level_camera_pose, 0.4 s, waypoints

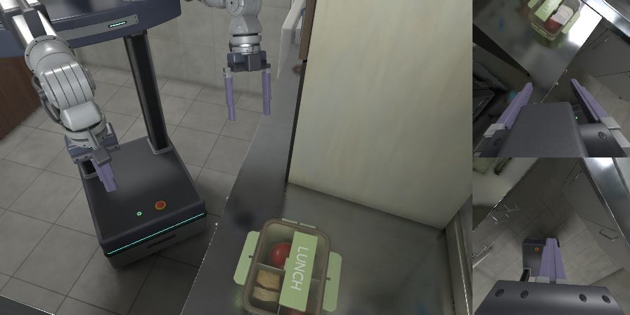R -259 543 443, 0 100 0, -89 0 -46, 0. L 29 517 639, 6 89 -45, -91 -14 -39, 80. Camera 731, 0 72 69, 100 1 0
R435636361500600500411500454000 L507629410506589455409486461080

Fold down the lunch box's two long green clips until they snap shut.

R455634353510597479420495440000 L508623371508578438408482466080
